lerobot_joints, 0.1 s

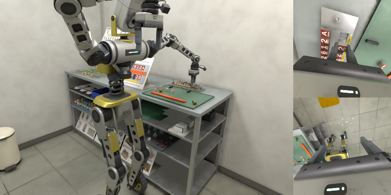R joints 148 39 -115 99 -45 98 -126, 364 -173 1268, 0 0 -100, 0 -100 0, 110. L joints 47 108 -91 68 -58 57 -48, 145 711 911, 0 0 -100, 2 -100 0, 25. Torso joints 464. Base. Camera 839 -754 1326, -60 73 -34, 76 64 2
{"right_j1.pos": 147.8, "right_j2.pos": 38.6, "right_j3.pos": -114.7, "right_j4.pos": 99.2, "right_j5.pos": -45.4, "right_j6.pos": 98.4, "right_j7.pos": -125.9, "right_grip.pos": 100, "left_j1.pos": 46.9, "left_j2.pos": 107.8, "left_j3.pos": -91.4, "left_j4.pos": 68.0, "left_j5.pos": -58.0, "left_j6.pos": 57.1, "left_j7.pos": -48.4, "left_grip.pos": 23, "t1.pos": 464.1, "forward.pos": 0.0, "left.pos": 0.0, "turn_left.pos": 0.0}

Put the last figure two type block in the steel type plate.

{"right_j1.pos": 147.9, "right_j2.pos": 38.6, "right_j3.pos": -114.7, "right_j4.pos": 99.3, "right_j5.pos": -45.4, "right_j6.pos": 98.4, "right_j7.pos": -125.9, "right_grip.pos": 100, "left_j1.pos": 47.0, "left_j2.pos": 106.5, "left_j3.pos": -93.1, "left_j4.pos": 67.1, "left_j5.pos": -57.1, "left_j6.pos": 55.7, "left_j7.pos": -49.4, "left_grip.pos": 13, "t1.pos": 464.0, "forward.pos": 0.0, "left.pos": 0.0, "turn_left.pos": 0.0}
